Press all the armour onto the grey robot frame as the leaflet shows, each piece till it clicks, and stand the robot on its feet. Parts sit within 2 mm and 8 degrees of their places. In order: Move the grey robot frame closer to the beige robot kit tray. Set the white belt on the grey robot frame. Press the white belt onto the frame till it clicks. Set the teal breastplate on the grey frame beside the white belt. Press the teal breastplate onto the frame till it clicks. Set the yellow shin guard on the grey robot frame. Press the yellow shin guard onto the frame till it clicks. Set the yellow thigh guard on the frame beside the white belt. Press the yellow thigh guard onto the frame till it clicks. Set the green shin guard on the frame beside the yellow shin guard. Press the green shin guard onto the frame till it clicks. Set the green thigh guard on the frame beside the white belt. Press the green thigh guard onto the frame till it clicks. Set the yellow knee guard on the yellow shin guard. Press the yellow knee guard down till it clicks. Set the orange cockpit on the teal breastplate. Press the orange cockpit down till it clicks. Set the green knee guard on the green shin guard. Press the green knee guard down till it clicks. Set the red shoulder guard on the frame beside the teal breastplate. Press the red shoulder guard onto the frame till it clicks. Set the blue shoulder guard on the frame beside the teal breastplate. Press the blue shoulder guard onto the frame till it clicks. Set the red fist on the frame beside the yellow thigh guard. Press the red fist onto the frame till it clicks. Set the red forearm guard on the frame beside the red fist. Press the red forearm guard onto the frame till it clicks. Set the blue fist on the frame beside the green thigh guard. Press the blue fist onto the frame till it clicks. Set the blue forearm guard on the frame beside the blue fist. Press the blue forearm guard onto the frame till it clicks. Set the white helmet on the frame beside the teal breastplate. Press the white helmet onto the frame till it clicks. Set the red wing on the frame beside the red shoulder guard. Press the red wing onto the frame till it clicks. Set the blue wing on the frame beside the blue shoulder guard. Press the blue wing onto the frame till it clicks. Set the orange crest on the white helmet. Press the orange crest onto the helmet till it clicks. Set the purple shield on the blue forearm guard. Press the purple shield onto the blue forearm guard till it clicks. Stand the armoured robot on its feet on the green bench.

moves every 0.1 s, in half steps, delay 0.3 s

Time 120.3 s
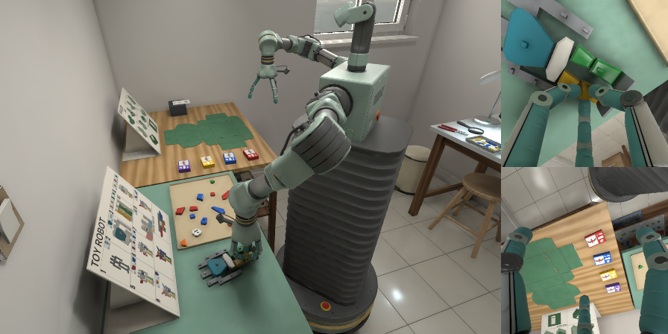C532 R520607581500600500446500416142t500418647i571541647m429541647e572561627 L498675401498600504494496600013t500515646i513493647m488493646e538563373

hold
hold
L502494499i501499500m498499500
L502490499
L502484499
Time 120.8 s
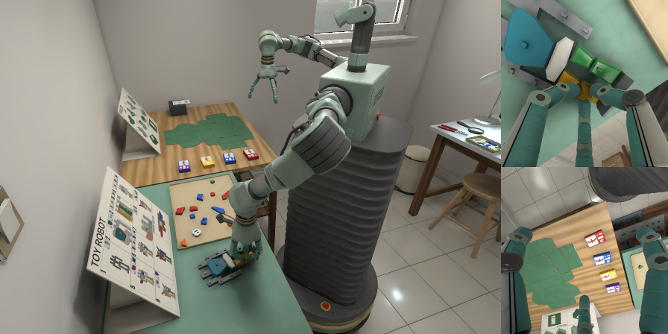C532 R520607581500600500446500416142t500418647i571541647m429541647e572561627 L498675401498600504494496600017t500517646i515492647m487492646e538563373

L503478501
L503478501
L503482501
hold
hold
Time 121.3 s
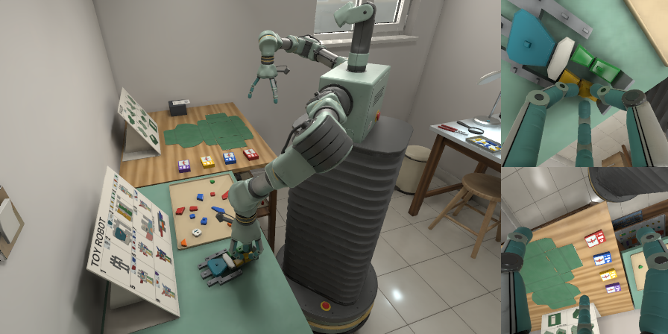C532 R520607581500600500445500416142t500418647i571541647m429541647e572561627 L498673401498600504494496600019t500518646i515491647m485491646e539562373

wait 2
Lt500496500i495503500m504502500
L503498501497500499500
Lt500496500m504502500
L501498502t500496500i495503499m504503500
L501498502497500499500t500496500i495503500m504503500
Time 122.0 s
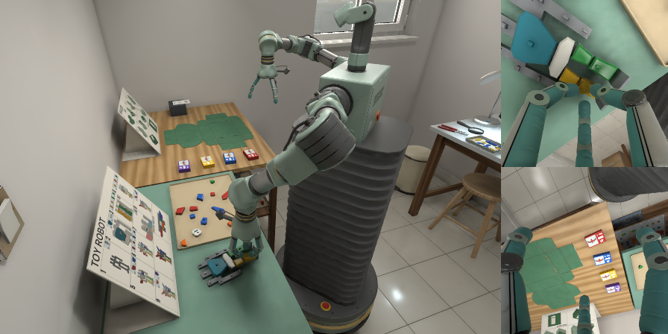C532 R520607581500600500446500416142t500418647i571541647m429541647e572561627 L498671401498600504494496600018t500517646i515492647m485491646e540561373

L501498502497500497500t500496500m504503500
Lt500496500i496502500m505502500
L501500502497500497500t500496501i496502500m505502500
L502502499t500496501m504502500
L502508499t500499499i497502498m503502498
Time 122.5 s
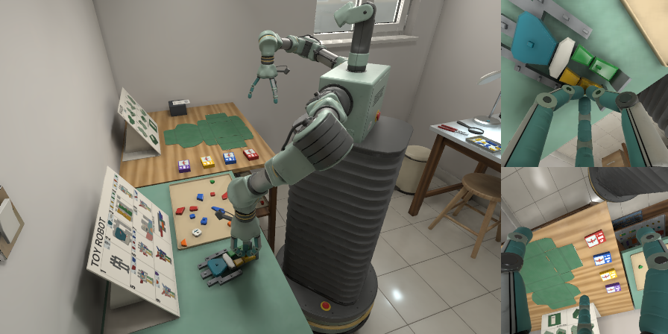C532 R520607581500600500446500416142t500418647i571541647m429541647e572561627 L498671401499600502494498600005t500511646i508495647m491495647e539561373

L502514499t500495497i492505496m507504496
L503518501t500494497m508505496
L503522501t500494498
L503524503500500500500t500492497i489506494m511506495
L503526503
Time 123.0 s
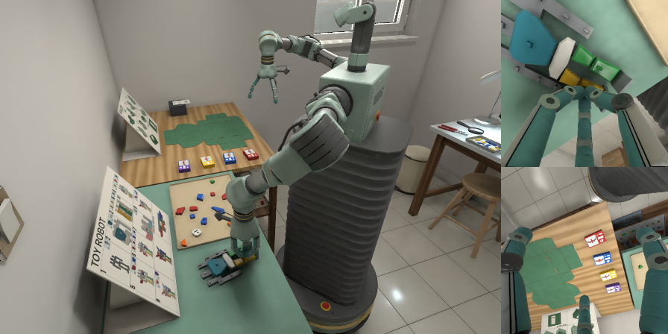C532 R520607581500600500446500416142t500418647i571541647m429541647e572561627 L498672401500600500494500600000t500508647i507497648m493496647e537562373

L503524501
L503516501e494516500
L503504501
L503492501
L503476501
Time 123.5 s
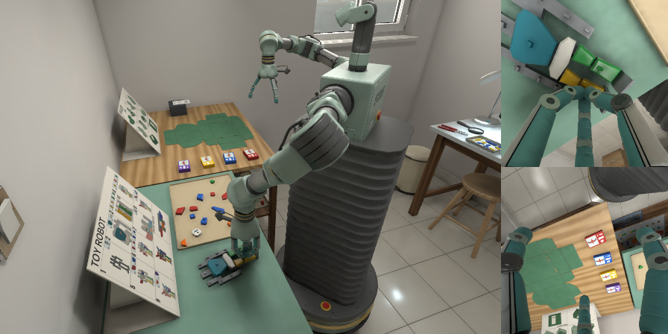C532 R521607582500600500446500416142t500418647i571541647m429541647e572561627 L498673401499600499494501600000t500507647i507496648m493496648e537562373

L503456501
L503442503t500493496m510506494
L505448502t500492495i489506493m511506493
Lt500491495i487507492m512507492
Lt500490495i486508492m513508492
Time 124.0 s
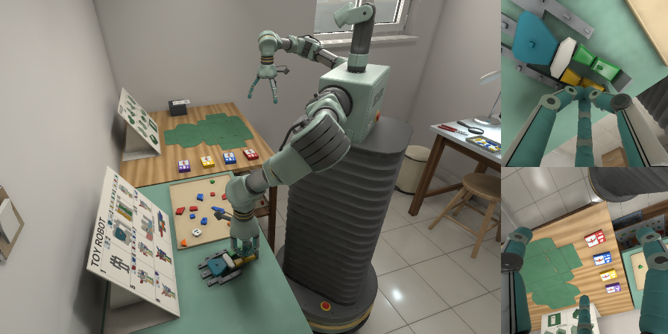C532 R520607581500600500445500416142t500418647i571541647m429541647e572561627 L497672401501600500494500600000t500507647i506497648m494497648e539561373

Lt500489495i485508491m514508491
Lt500492496i488507493m512507493
Lt500496497i494503496m506504496
L497496514500490500500t500498498i496502497m504503497
L489494539500474500500t500505499i503498498m497499498
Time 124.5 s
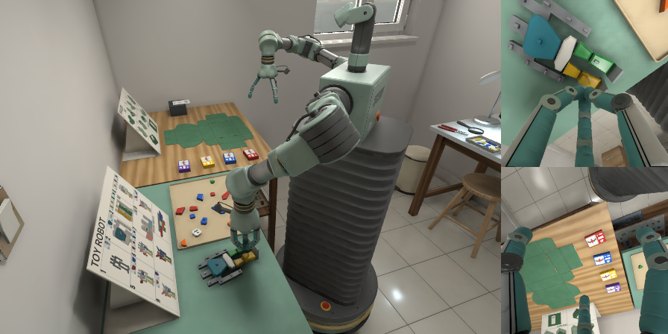C532 R520607581500600500445500416142t500418647i571541647m429541647e572561627 L498664401500600500494500600000t500507647i506497648m494497648e542558373

L477494573501456502500t500511500i510494499m490494499
L466496606501438502500t500513500i512493500m488493500e436556508
L458498628500426500500e415572514
L452500641500420500500m494496500
L453508643500418500500t500501500i502499500m498498500
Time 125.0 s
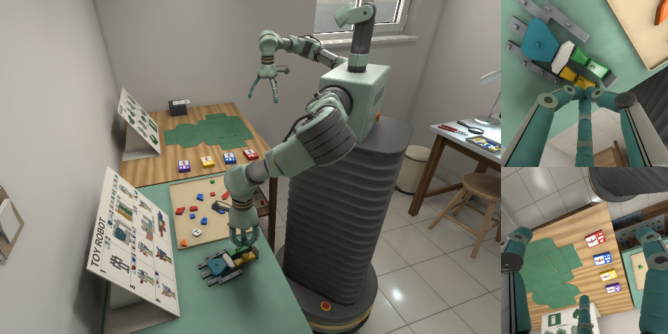C532 R521607581500600500446500416142t500418647i571541647m429541647e572561627 L496664405500600500484500599004t500512646i508495646m491496646e539559373

L455520638498422501500
L463534615498434501500
L474544583500452500500
L487542548501472502500
L497528520501486502500
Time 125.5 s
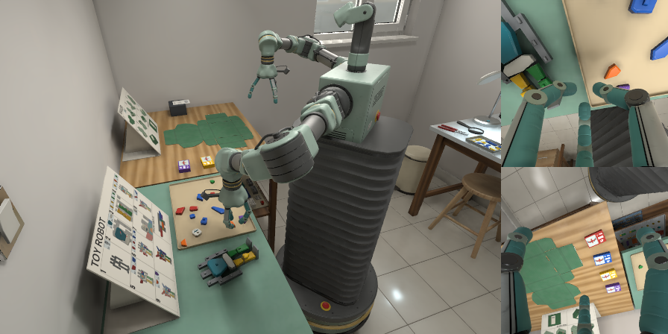C532 R520607581500600500445500416142t500418647i571541647m429541647e572561627 L488665428500600500442500581026t500521647i518490647m482490647e520574378

hold
hold
hold
L503498501
L503500501
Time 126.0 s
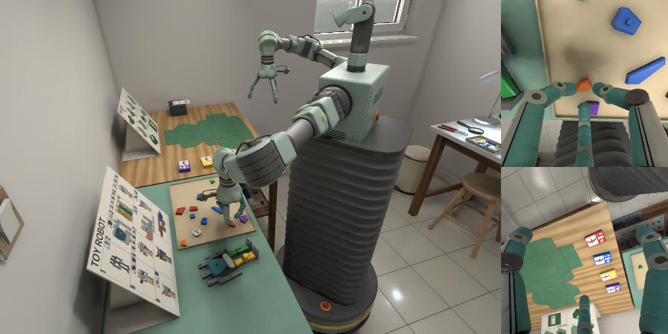C532 R520607581500600500445500416142t500418647i571541647m429541647e572561627 L483673442500600500422500563026t500521647i518490647m482489647e509581385

L502510499
L502520499
L502528499
L501528502500500500500
L501524502
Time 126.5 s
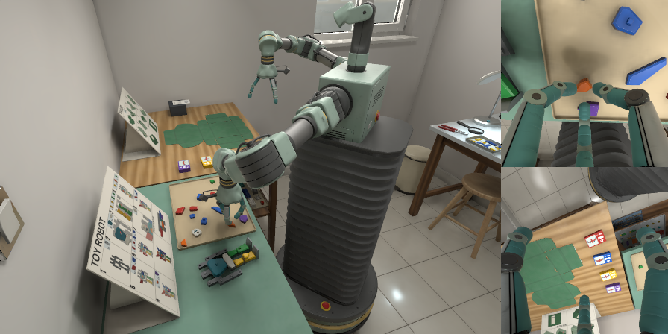C532 R520607581500600500445500416142t500418647i571541647m429541647e572561627 L483674442500600500422500563026t500521647i518490647m482489647e509581385

L503518501
hold
hold
hold
L503498501
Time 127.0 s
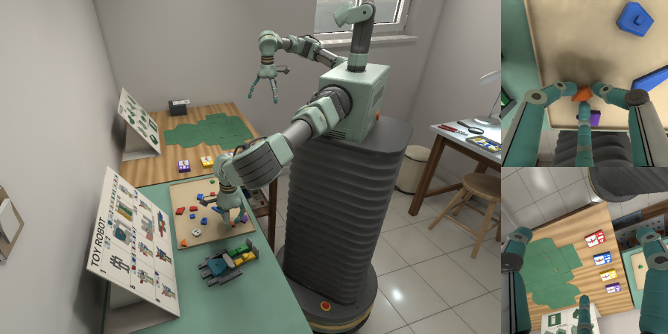C532 R520607581500600500446500416142t500418647i571541647m429541647e572561627 L483679442500600500422500563026t500521647i518490647m482489647e507583386

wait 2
Lt500495500i495502500m505503500
hold
Lt500495500i495503500
Lt500495500i495503500m505503500
Lt500499500i499501500m503502500
Lt500496498i495503497m505503497
